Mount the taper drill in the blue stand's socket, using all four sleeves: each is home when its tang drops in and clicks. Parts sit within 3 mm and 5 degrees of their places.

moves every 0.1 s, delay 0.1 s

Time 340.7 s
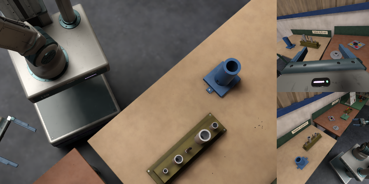C575 R416785280590521460459503409110e397707351

hold
R505500500
R512501500500499500500
R525502499500497501500
R538503499501495502500
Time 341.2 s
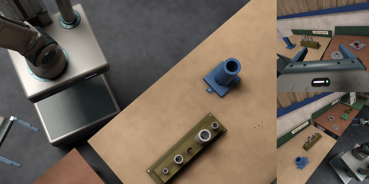C575 R420785280590521461460503408110e397706351

R548504500501493503500
R552505500501492504460
R553506500501492504460
R553506500501491504477
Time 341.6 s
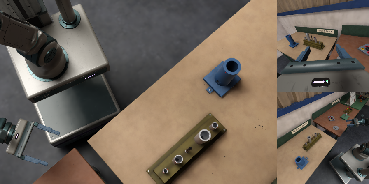C575 R440787280592525471470503405074e403706351

R553506501500491504500
R553506501500491504500
R553507501500491504500
R552507501500491504500
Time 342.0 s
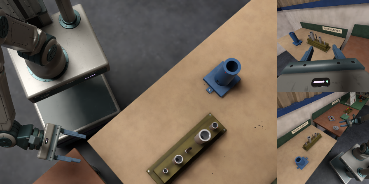C575 R463790280594531484482502402067e407706349

R552508502500491504500
R552508502500492504500
R552509502500492504500
R552508503500491504500e508509476
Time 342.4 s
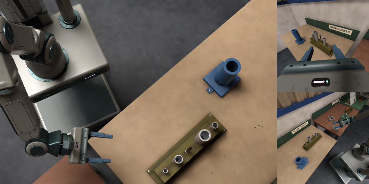C575 R485793281593536496495502400067e411708342

R552508504499491504500
R551509503499491504500
R551510504499491504500
R551510505499492504500
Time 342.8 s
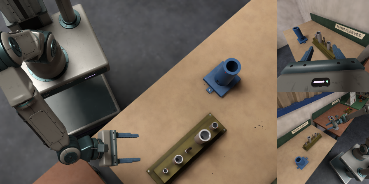C575 R508797283590542509509501400067e415712331

R551511506499492504500
R551511507499491504500
R551512506499491504500
R550512508498492504500
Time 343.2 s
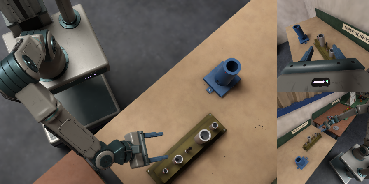C575 R530802286586547520522501402067e425718320

R550514509498492503500
R549515510498491503500
R546516511498491504500
R541517512498491504500
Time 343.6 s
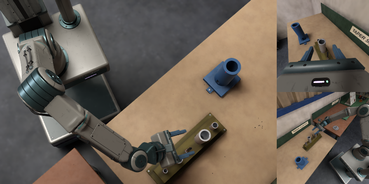C575 R551808290580552530535500406067e440728313

R531516511498493503500
R521515508499494502500
R512511506499496501500
R506507504
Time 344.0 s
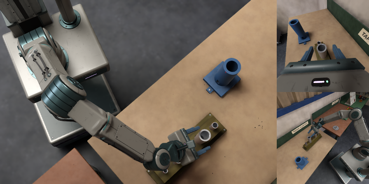C575 R563814294574556537544500410067e453736311

R502503501
hold
hold
R500500500
R500500500
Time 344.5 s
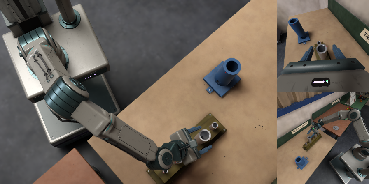C575 R564816295574557537545500411067e455737310

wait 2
R500501501
R504506504
R507512508
R508516509
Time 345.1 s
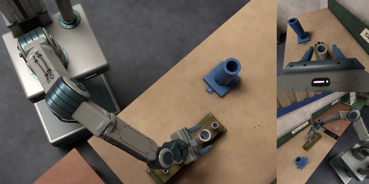C575 R565818296574557537545500411067e455738310

R507517507
R505512504
R503507501
R501502500
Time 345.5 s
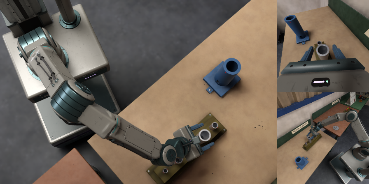C575 R568824298574557537545500411067e458742309

R499501500
hold
hold
R500500500500500500460
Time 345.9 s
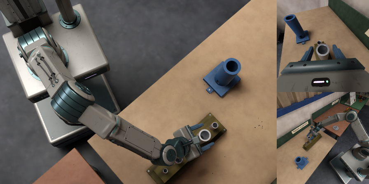C575 R568824298574557537545500411067e458742308

R500500500500500500460
R500500500500500500460
R500500500500500500490
R500499500500500500490
R500494500500501500490
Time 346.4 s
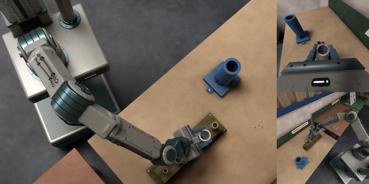C575 R568824298574557537545500411043e458742308

R500487500500503500500
R500473499500507500500
R500461499500511499500
R499453500500515499500
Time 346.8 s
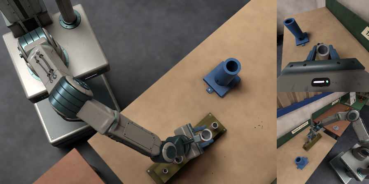C575 R568818298576557531538500408043e457738311

R499452501500518499500
R499455510500519499500
R500460520500518499500
R501465529501518498500
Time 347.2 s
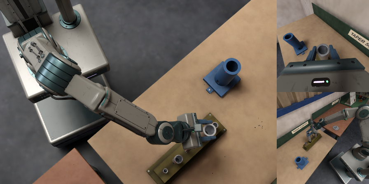C575 R568800300581557511513500401043e451724323

R502468532500518498500
R503475533500517498500e488486519
R505479532500515498500e488495501
R506481531501515498500e494499498
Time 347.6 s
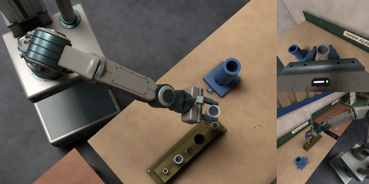C575 R570789314582556489487500401043e446715336

R509478533500517498500
R513477539499518498500
R515479540500518498500
R517482537500518498500
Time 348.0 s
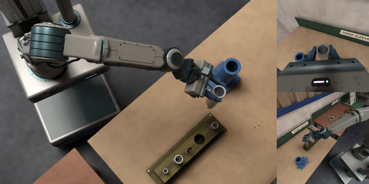C575 R574782329577555468463499407043e447714340

R518483536500519498500
R520485537500519499500
R522487537501518499500
R524489535501518499500
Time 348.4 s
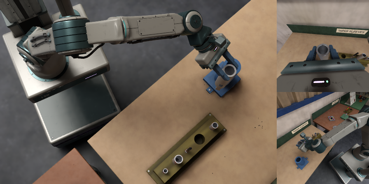C575 R581777344565556449439499421043e460718347

R526491533501518499500
R525494529501519499500
R522498524500519499500
R517501517500517499500
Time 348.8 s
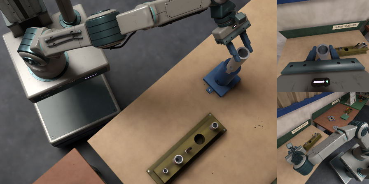C575 R592775357549557434420500441043e481731358

R511503510500513499500
R505503503500509499500
R500502500
R498500500
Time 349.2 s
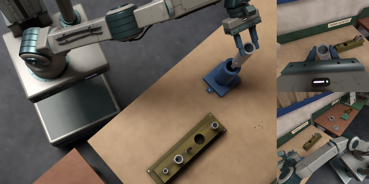C575 R597778361536558427411500455043e493744370

R498498500499500499500
hold
hold
hold
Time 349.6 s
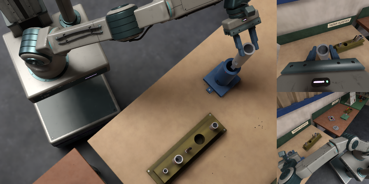C575 R597779361537557427410500455043e494744370

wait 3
R498496501
hold
R498496501
R498496500
hold
R498497501
R496498503
R495499504
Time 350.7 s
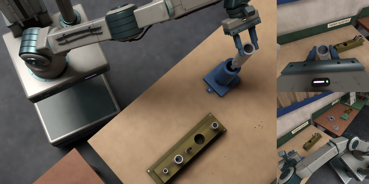C575 R596779361537557427410500455043e493744370

R495502503
R497506502
R499510501
R499513500
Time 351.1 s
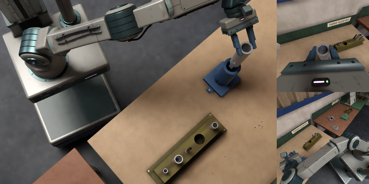C575 R595781362537557427411500455043e493743369

R499519500
R498526500
R498531501
R498531500
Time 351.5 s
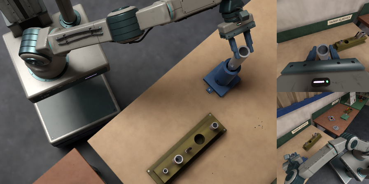C575 R595790362537557427410501455043e494745368

R499530501
R499531501
R499531501
R498531501
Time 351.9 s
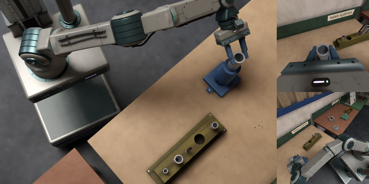C575 R595805362537557426410500456043e497750368

R498528501
R498525501
R499519501501500501500
R499515501502500501500
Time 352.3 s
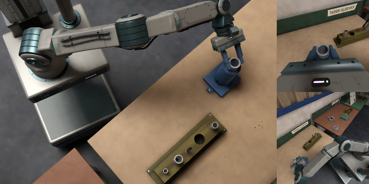C575 R595818362537557426410500456043e500755367

R499510502
R499513502502499501500
R499514502
hold
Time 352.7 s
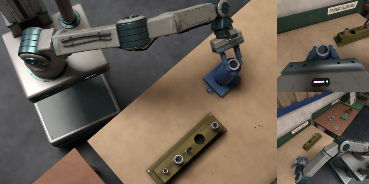C575 R595820362537557427410501456043e500757367

R499514501502500502500
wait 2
R499506502501500501500
R499499502500500501500
R499493502
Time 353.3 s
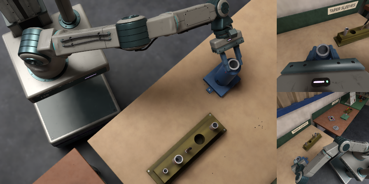C575 R595820362537557426410501456043e500756367

R499488502
R498488502
hold
hold
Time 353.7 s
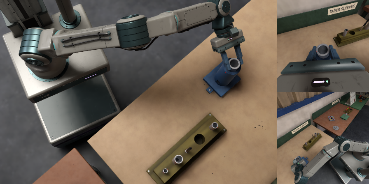C575 R595818362536557426410500456043e500755367

R499496502500500500500
hold
R499499501
R498503501
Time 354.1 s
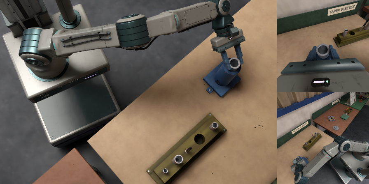C575 R595818362536557426410500456043e500755368

R498509501501500500500
R499512501
R499512502502500501500
R499516502
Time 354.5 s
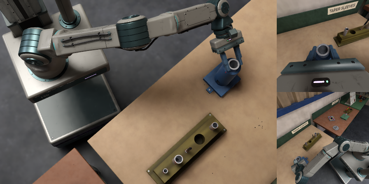C575 R595820362537557426410501456043e500756367

R499517502
R499517502503499502500
hold
hold
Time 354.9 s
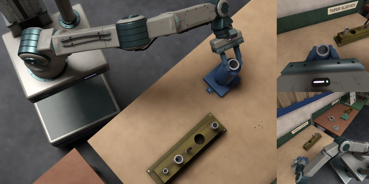C575 R595820362537557427410501456043e500757367

R499508502501500502500
R499499502500500501500
R499493502
R499488502
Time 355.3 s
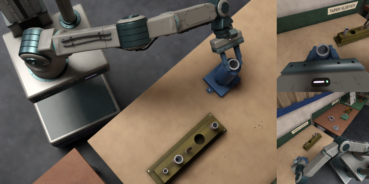C575 R595820362537557426410500456043e500756367

R498488502
hold
hold
R499497501500500500500
hold
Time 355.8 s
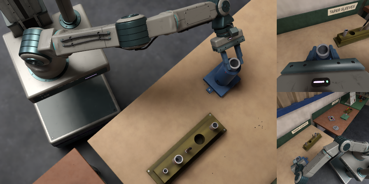C575 R595818362537557426411500455043e500755367

R498501501
R499507501500500500510
R499506501
R499503501
R498491501
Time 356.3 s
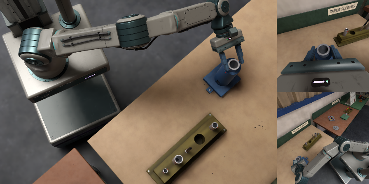C575 R595819363537557426411500455053e500756368

R498481502
R498482502
R499491500
hold
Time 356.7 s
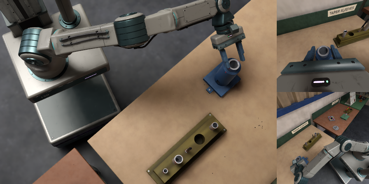C575 R595814363537557427411500455053e499753368

hold
R500500500500500500472
hold
R500499500
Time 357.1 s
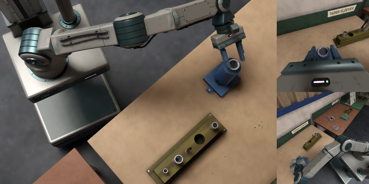C575 R595813363537557426411500455036e498753368

hold
hold
R499502500
R499506500
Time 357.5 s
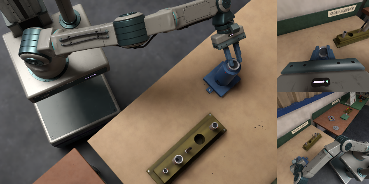C575 R595813363537557426411500455025e498753368

R500511499501500500500
R500515499502500501500
R500515500502500501500
R500518500503500502500
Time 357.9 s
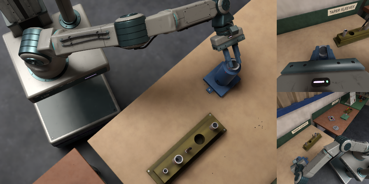C575 R595816363537558427410500455024e499754367

R500519500
R500517500
R500511499501500502500
R500504500500500501500
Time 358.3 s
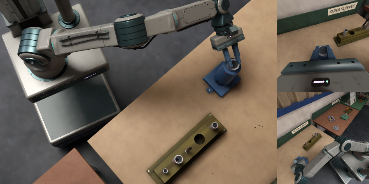C575 R595816363537558427410501455024e499754367

R500498500500500500500
R500493500500500500532
R500492499
R500495500
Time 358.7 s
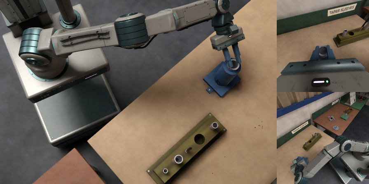C575 R595815363536557426410500456033e499754368

hold
R500501500
R500509499e503506496
R501516497
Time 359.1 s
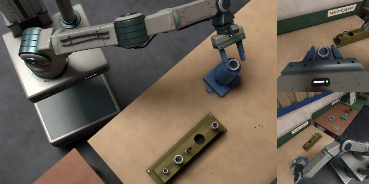C575 R595814363536557427410500456056e499753368

R501515497
R500509500
hold
hold
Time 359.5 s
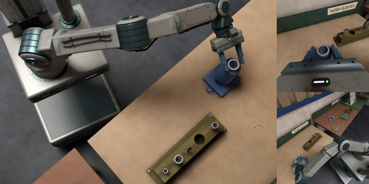C575 R595820362536557426410500456056e500756367

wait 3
R500500500
hold
hold
R500500500500500500460
R500500500500500500460
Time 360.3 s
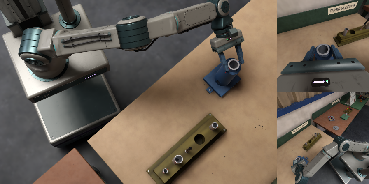C575 R595820362536557427410500456056e500756367

R500500500500500500460
R501500500500500500490
R501498500500500500490
R501493500500500500490
R500490500
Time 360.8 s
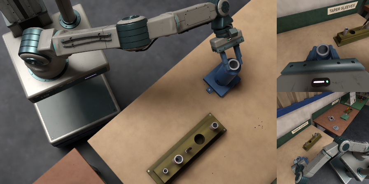C575 R595820362536557426410500456043e500756367

hold
hold
R500490500499499499520
hold
